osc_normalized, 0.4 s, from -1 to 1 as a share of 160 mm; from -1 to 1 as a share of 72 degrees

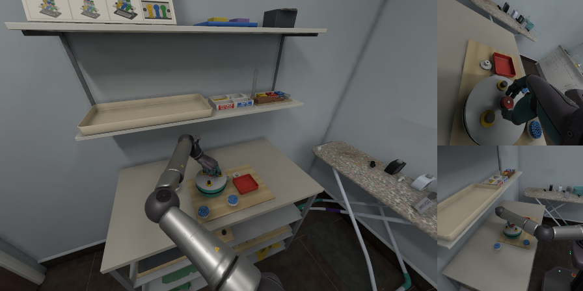R 633 -57 115, 0 0 -100, -52 -85 0, 30, tips 15 25 125, 24 70 125, 6 70 125, -10 40 66, -22 39 59. Base. Camera 26 124 741, 77 -29 -57, -35 -94 0

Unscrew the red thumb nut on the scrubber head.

[-0.004, -0.002, -0.003, 0.000, 0.000, 0.000, 0.47, 0.002, 0.020, -0.004, -0.003, -0.017, -0.002, 0.000, -0.023, 0.001, -0.001, 0.000, 0.004, 0.005, 0.001, -0.003, 0.000, 0.000, 0.000]
